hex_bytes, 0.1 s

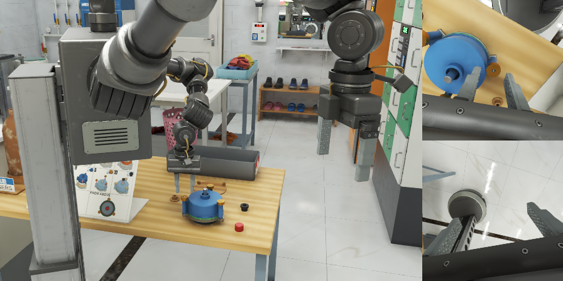R 223 259 649, 0 100 0, 26 0 -96, 110. L -88 638 1309, 0 100 0, -100 0 2, 40. Base. Camera 765, 0 33 94, 100 -1 0

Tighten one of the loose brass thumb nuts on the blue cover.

8008008008008008000008177D07B18048035A3A28800800800
